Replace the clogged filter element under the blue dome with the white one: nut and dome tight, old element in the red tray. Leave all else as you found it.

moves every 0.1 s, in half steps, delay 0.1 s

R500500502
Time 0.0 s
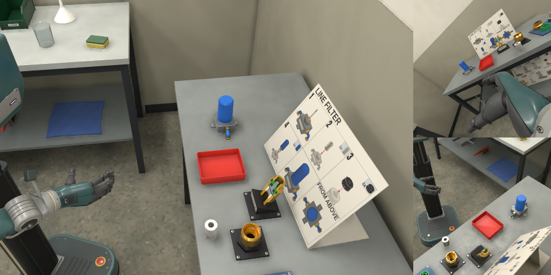C545 R412715428511531594599502488096t515488623i521606624m504606625r487607622l472604602e320693333

B502503502
B506510506
B512521512
B519531519
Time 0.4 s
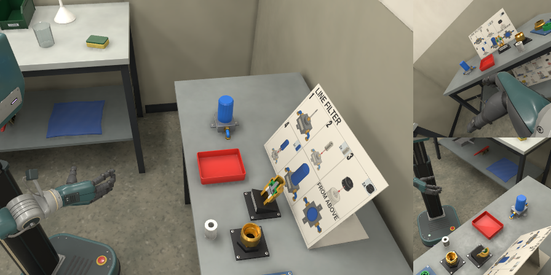C545 R414715431510531595599502489096t515488623i521606624m504606625r487607622l472604602e325693336

B524541524
B529548529
B531554532
R500500502 B533558534
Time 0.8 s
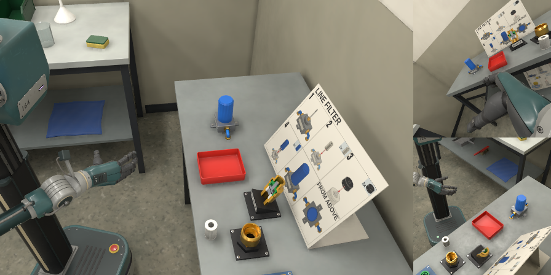C545 R433715456501531595600502498096t515488623i521606624m504606625r487607622l472604602e348693350

B534560535
B534559535
B532557534
B530552531
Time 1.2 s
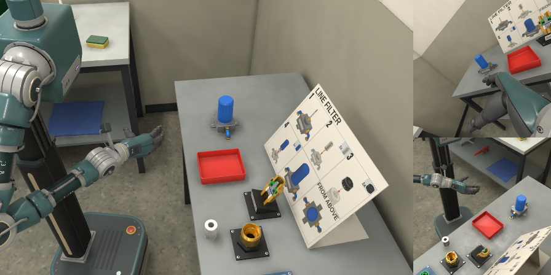C545 R449715482492531595600502507096t515488623i521606624m504606625r487607622l472604602e377693371

B527546527
B522538523
B517529518
B511518512
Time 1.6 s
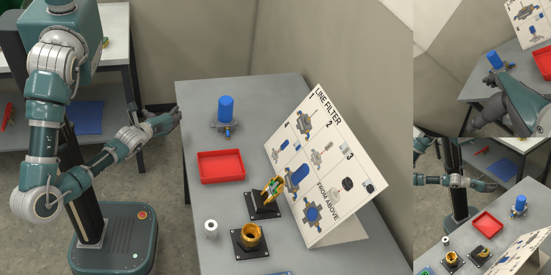C545 R459715503486531594599502514096t515488623i521606624m504606625r487607622l472604602e395692387

B505508505
hold
hold
hold
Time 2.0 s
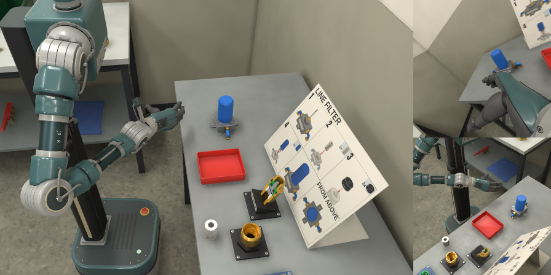C545 R460715505485531594599502515096t515488623i521606624m504606625r487607622l472604602e397692389

hold
hold
hold
hold
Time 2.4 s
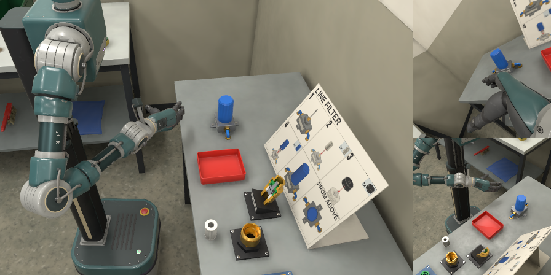C545 R460715506485531594599502515096t515488623i521606624m504606625r487607622l472604602e397693389

hold
hold
Ri501500500r500494501l500499500
Ri502500500m501500500r500467498l502482507
Rm502500500r502439474l505451500
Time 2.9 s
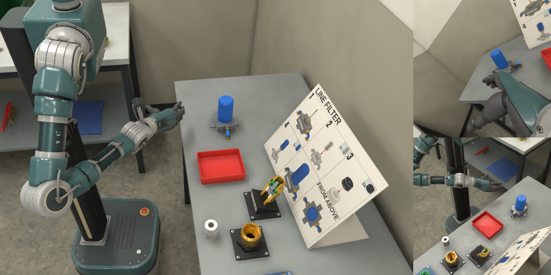C545 R460715505485531594599502515096t515488623i522605624m504606625r487594623l472599605e397693389

Rm502500500r502447453l507439474
Ri501500500r504473453l505459452
Rl503486463
Rr500499492l500500483
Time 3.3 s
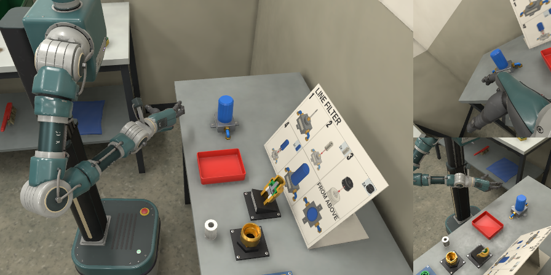C545 R460715505485531594599502515096t515488623i524605624m506606625r490540571l478538565e397693389

Rr500500498
R502498502503500494500r500500498l500501497
R506494503506500484500r500500498
R518486500511500467500r500500498
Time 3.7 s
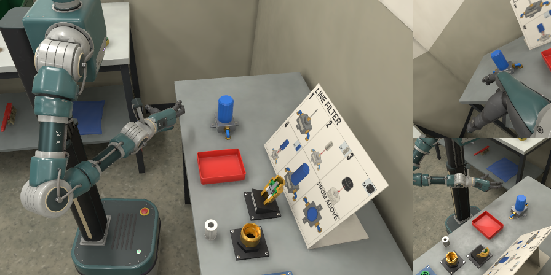C545 R461715505487530595599497515096t515488623i524605624m506606625r490540568l478539560e398692389

R535474495519500448500r500500498
R551464491523492430500l501500500e586482484
R563454492520478420500e615478491
R569446495510462419500e633472499
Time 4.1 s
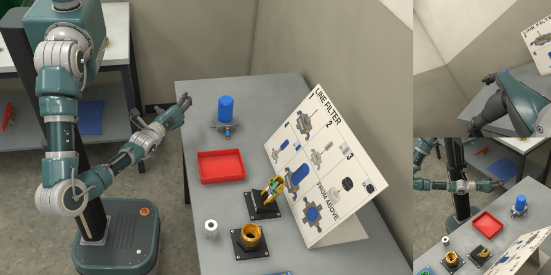C545 R470707504492521598585451518096t515488623i524605624m506606625r490540566l479539560e414689387

R574444499498452421500e634466509
R576444505485444428500e635458521
R577444514474440435500e639452536
R576446520464440440500e642438546
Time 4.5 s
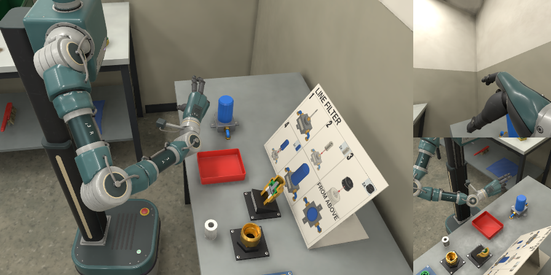C545 R487696504468542585531420552096t515488623i524605624m506606625r490540566l479539560e443681391

R576446526455444443500e641418556
R573446529447450445500
R571446535437456444500
R570448539431462443500
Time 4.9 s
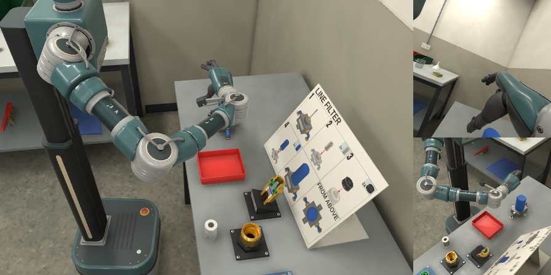C545 R503688509469583547479446581096t515488623i524605624m506606625r490540566l479539560e471661404

R568448543427472443500
R560456540433480445500
R545466531448488457500
R528478519467494473500
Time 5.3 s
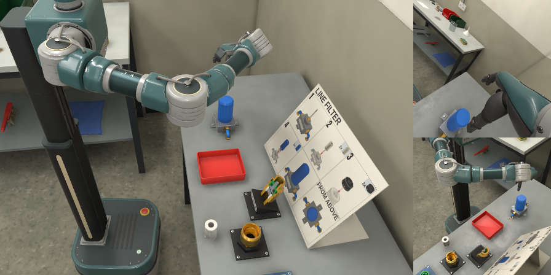C545 R516681514496600504457495590096t515488623i524605624m506606625r490540566l479539560e486635423

R511488509483498486500
hold
R498500502
hold
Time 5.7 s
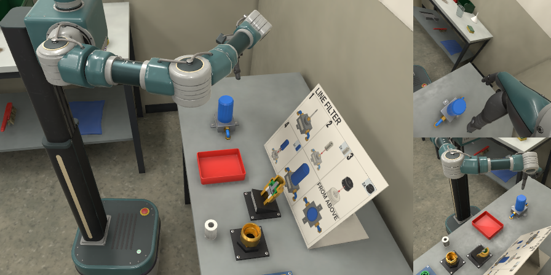C545 R517680514500600499456501590096t515488623i524605624m506606625r490540566l479539560e487630427

R498502504
R498510504e500514502
R496526504
R496540502e500540500
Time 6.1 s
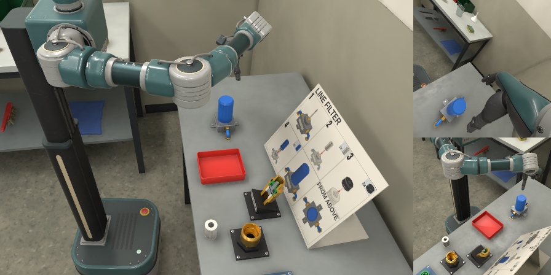C545 R517684515500600500456500590096t515488623i524605624m506606625r490540566l479539560e487633427

R498548502e500550500
R498546502e500550502
R498542502e500544502
R498544502e500546502
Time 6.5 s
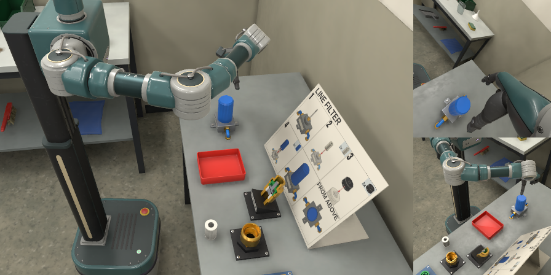C545 R517694514500600500456500590096t515488623i524605624m506606625r490540566l479539560e487642427

R498546502e500550502
R498544502e500550502
R498542502e500548502
R498534502e500542502
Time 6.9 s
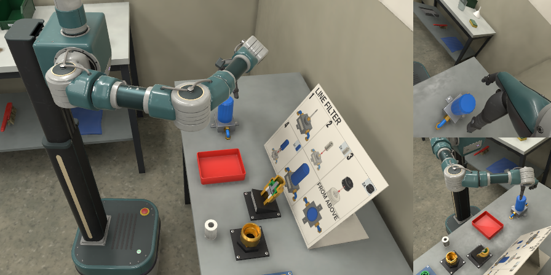C545 R517703514500600500456500590096t515488623i524605624m506606625r490540566l479539560e487652426

R498518502
hold
hold
hold
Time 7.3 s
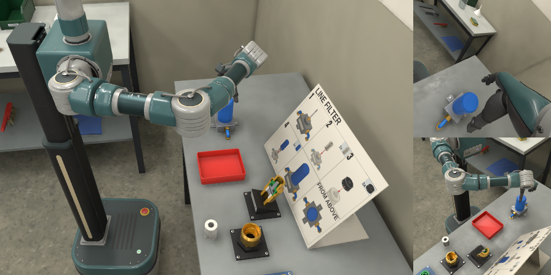C545 R517704514500600500456500590096t515488623i524605624m506606625r490540566l479539560e487655426

hold
R496524498t500501500i500497501m500499500
R493546493t500506501i500490501m500493500
R491556491t500511501i500486501m500488500
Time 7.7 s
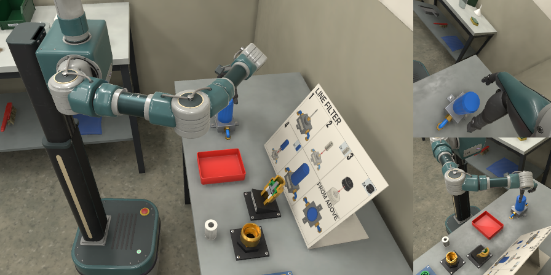C545 R517709514500600500456500590096t515490623i524601626m506604625r490540566l479539560e486657426

R493548493t500515501i500488500m500488500
R494536495t500512500i500489500m500488500
R496522500t500512500i500489500m500488500
R496510500t500513500i500489500m500488500
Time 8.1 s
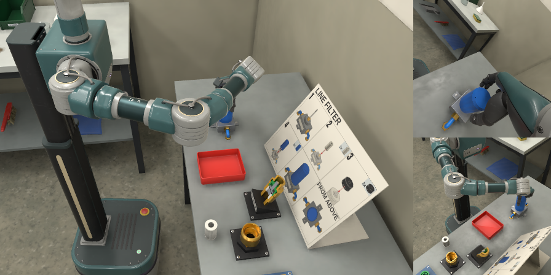C545 R516717512500600500456500590064t515507624i524584626m506587625r490540566l479539560e486661424

Rt500512500i500489500m500488500
Rt500510500m500488500
Rt500505499i500496499m500497499
Rt502522496i499489498m500491497r500500497l500500498
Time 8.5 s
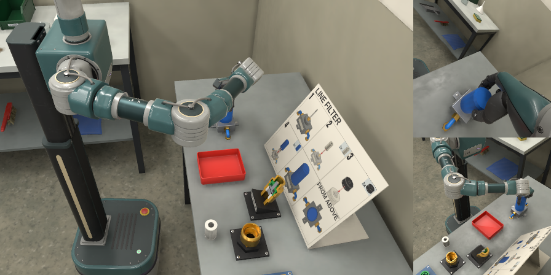C545 R516717512500600500456500590051t515513624i524579626m506580626r490540566l479539560e486661424

Rt503538489i498482496m500484494
Rt503541487i498479495m500481494r500500497l501500497
Rt504542486i498475494m499478493r500500497
Rr500500497l501501497
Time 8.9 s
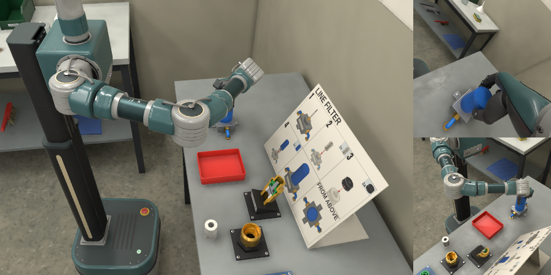C545 R516717512500600500456500590048t515516624i525578625m506580625r490540562l479539556e486662424

Rr500500497
Rr500500497l500500498
Rr500501497l500500498
hold
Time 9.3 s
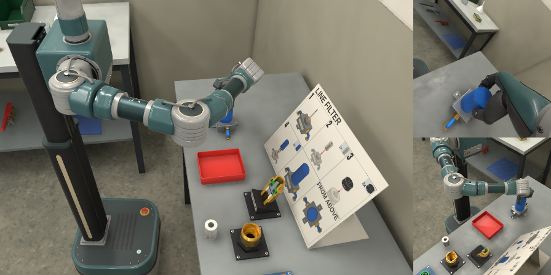C545 R516717512500600500456500590048t515516624i525578625m506580625r490540558l479540553e486661424

Rr500501498l500501498
R498500502500474500500
R498500502500426500500
R498500502500390500500t501541486i497475494r499501499l500501499
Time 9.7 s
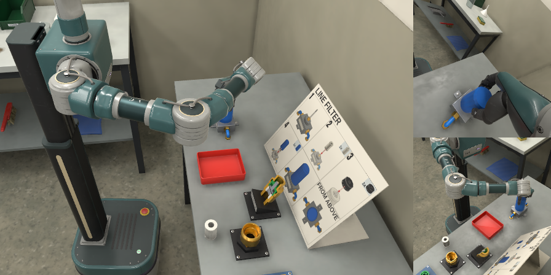C545 R516717512500600500438500578048t519516624i524579625m505579625r490541557l479541552e487663430

R496500502500376500500
R494498501500374500500
R496498502500374500500t499541486r500502499
R496498504498374500500
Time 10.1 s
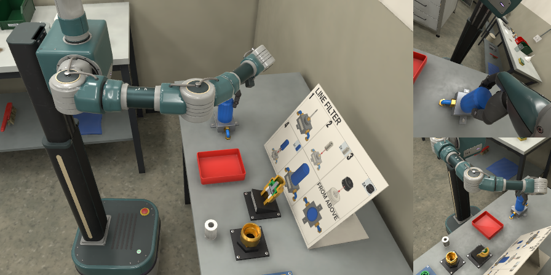C545 R516717512500600501400500490048t516515624i523578625m505579625r490542556l478542551e490662454

R496498504498376500500e491468590
R496498504498376500500e489456567
R494498503498376500500
R494498501498376500500
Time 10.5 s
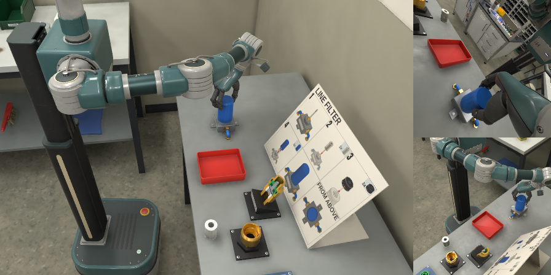C545 R516717512500600500444500417048t516515624i524578625m505578625r490543556l478542551e488654467

R494498501500374500500e502484484
R494498501500374500500e506502462
R494498501500376500500e507502448
R496498502500376498500
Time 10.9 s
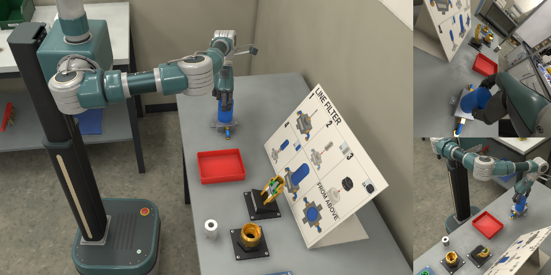C545 R516717512499600500529501404048t516515624i524578625m505579625r490543556l478542551e489652461

R496498502500374498500e500446438
R496498500500374500500t500542486i498477495m501479494
R496498500500376500500e495472411
R496498500500376500500
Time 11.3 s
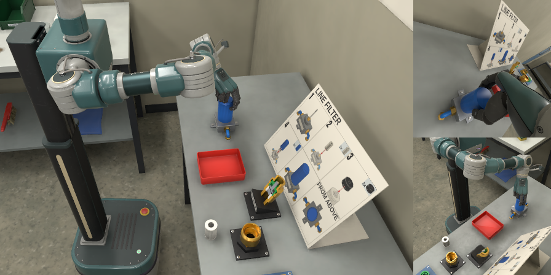C545 R516717513499600500588500452048t515515624i525578625m507579625r490543556l478542551e489644446

R498500500502374500500
R498500498502376500500
R498498498502382500500
R498500498502392500500
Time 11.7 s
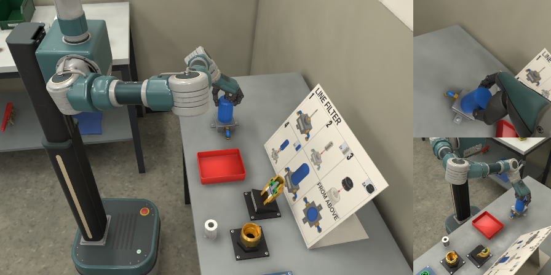C545 R516717513499600499593501536048t514515624i525577625m507579625r490543556l478542551e485642425

R498500498502410500500t504543486e479490446
R500500498502426500500
R500500500502432500500
R500498500502450500500
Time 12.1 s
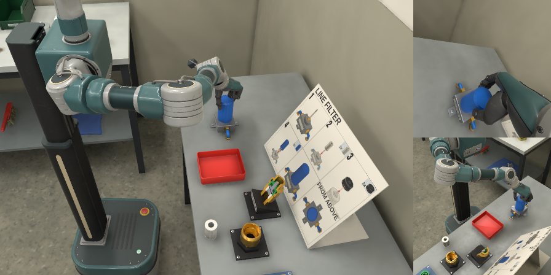C545 R515717513500600499558501581048t515515624i525577625m507579625r490543556l478542551e482640418

R500498500502476500500
hold
hold
Rt503541487m499480494
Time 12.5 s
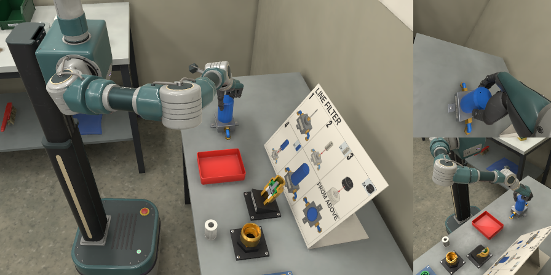C545 R516717512500600500549500587049t515515624i525578626m507579625r490543556l478542551e481641417

Rt501521497i498489499m499490498
R500496500t500499500i500501500m500500501
Rm500501500
R500498500500502500500t500499500i500501500m500501500
R498498502500514500500t499499500i500501500m500502500
R496500504500530500500t499497500i500502500m500503500
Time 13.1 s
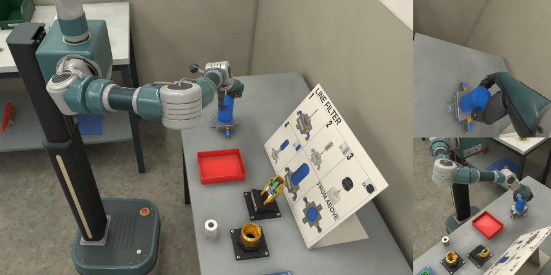C545 R516717512500600499554501584055t515512625i526581626m507582626r490543556l478542551e481640417

R494500503500554500500t500493499i499507499m500507499r500499502l500499501e506526501
R496500504500574500500t500495499i498508499m499504499r500498506l501498505e511540507
R498500502500590500500t500498500i499503500m499501500r500499504l500499504
R497498506500602498500t500501500i499498500m499498500r500497504l500499503
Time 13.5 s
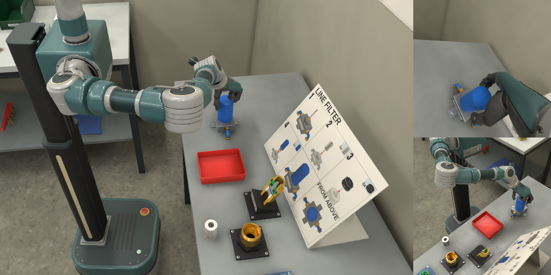C545 R516717512499600500586501551066t515507624i524588625m507587625r490541560l478540555e483645420

R497498506500614498500r500498504l500500502
R497500506498620500500t500502500
R496500504498622500500l501500502
R494500501498622500500r500501502
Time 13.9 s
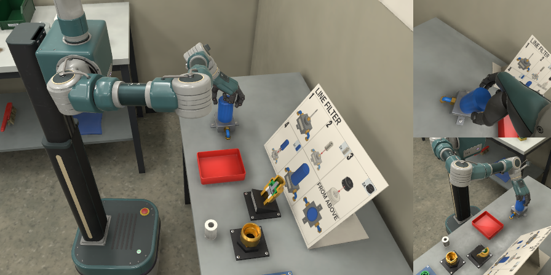C545 R516717512500600501596501470062t515508624i524585625m506585625r490539564l478540557e489647439

R494500501498622500500l500500502e506508601
R496502504498622502500e500508599
R496498504498622502500e498534578
R496500502500622502500l501499501e497540568
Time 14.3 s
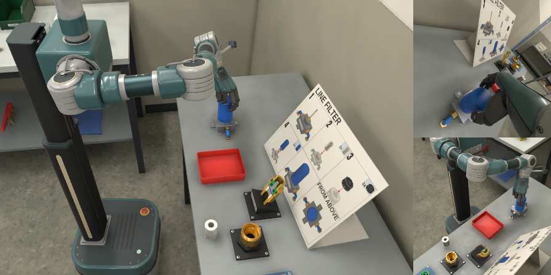C545 R516716513500600501528501404061t515509624i524585625m506585625r490540566l478540559e489651457

R496502500500620502500e494514562
R496500502500620500500e491494549
R496498502500620500500e494498538
R498500500500620500500
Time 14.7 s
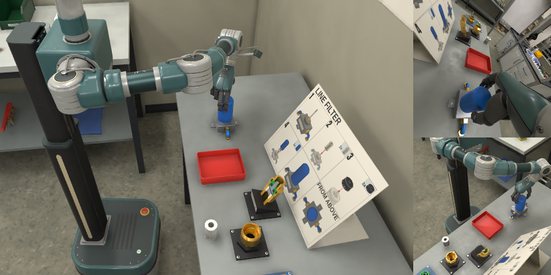C545 R516717513500600500445500417061t515509624i524585625m506585625r490540566l479539560e488653467

R500500500500620500500
R498500498500620500500
R498500498500620500500
R498500498500622500500e508510414
